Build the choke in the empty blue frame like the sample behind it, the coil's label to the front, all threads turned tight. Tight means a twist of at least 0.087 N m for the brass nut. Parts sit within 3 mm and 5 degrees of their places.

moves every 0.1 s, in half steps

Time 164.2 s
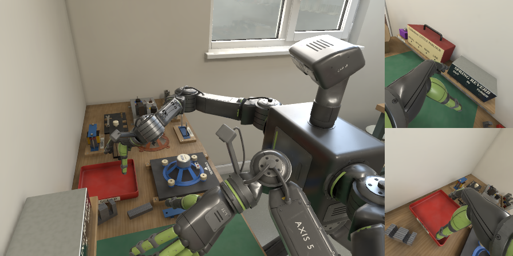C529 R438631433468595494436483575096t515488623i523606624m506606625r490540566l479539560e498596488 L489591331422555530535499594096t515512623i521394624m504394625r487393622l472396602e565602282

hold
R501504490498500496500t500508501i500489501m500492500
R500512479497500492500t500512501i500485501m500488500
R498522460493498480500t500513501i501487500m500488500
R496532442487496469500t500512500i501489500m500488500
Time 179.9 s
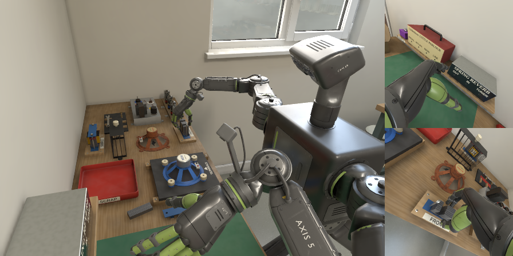C529 R494656545516599503405516471043t514518624i523576625m505576625r490541560l478540554e581599536 L489591331422555530535499594096t515512623i521394624m504394625r487393622l472396602e565602282

R501490499t501501500r500499505l500499504
R501478499
R501462499503500503500r500500504
R503444497509498511500l501500501
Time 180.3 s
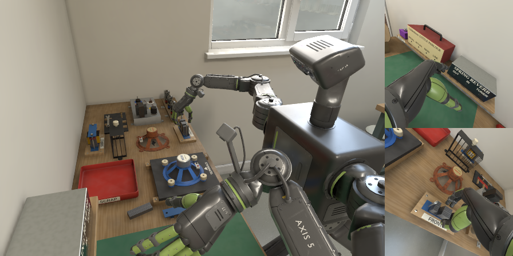C529 R494650545514599504405515472042t515518624i523575625m506576625r490540565l478539558e581598536 L489591331422555530535499594096t515512623i521394624m504394625r487393622l472396602e565602282

R504442496517498523500l501500501
R507454495524498536500e567516485
R508466494528498544500e573528479
R508474494528496544500
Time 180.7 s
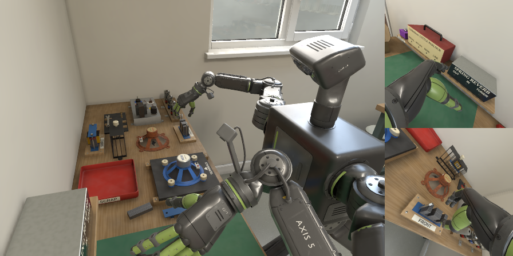C529 R494641545486597522405493471042t515518624i523575625m506576625r490540566l479539559e594601533 L489590331422555530535499594096t515512623i521394624m504394625r487393622l472396602e565602282

R505478494523496534500
R503484494517498523500
R501490496509500514500
R500496497503500506500
